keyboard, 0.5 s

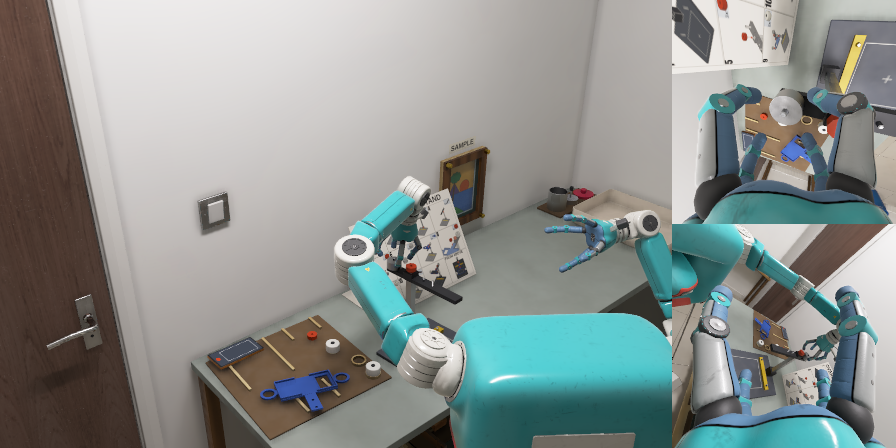R 536 849 1463, -95 7 -30, -30 -1 95, 126, tips 0 -73 123, 72 0 123, 0 72 123, -72 0 123. L 140 988 1665, -19 97 17, 98 19 5, 68, tips 0 41 123, 40 0 123, 0 -40 123, -40 0 123. Base. Camera 1253, -1 47 88, 100 3 0

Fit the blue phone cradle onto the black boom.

L> a60 r12 s48 i10 q10 l10 z58 thumb 0 22 1 index 22 0 1 middle 0 -21 1 ring -21 0 1
